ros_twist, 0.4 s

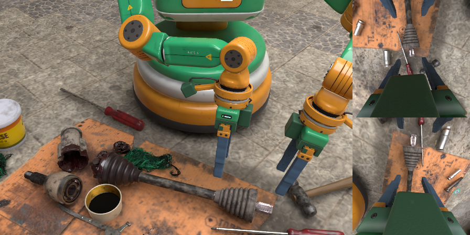R 405 8 138, 19 -6 -98, 93 -30 20, 59. L 447 123 137, 7 -25 -97, -94 30 -14, 59. Camera 860 -92 655, -75 1 -66, 2 100 0

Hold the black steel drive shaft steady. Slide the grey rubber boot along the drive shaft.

right_twist: {linear: {x: 0.001, y: 0.001, z: -0.068}, angular: {x: 0.00, y: 0.00, z: 0.00}}
right_gripper: {position: 0.059}
left_twist: {linear: {x: 0.000, y: -0.001, z: -0.069}, angular: {x: 0.00, y: 0.00, z: 0.00}}
left_gripper: {position: 0.059}
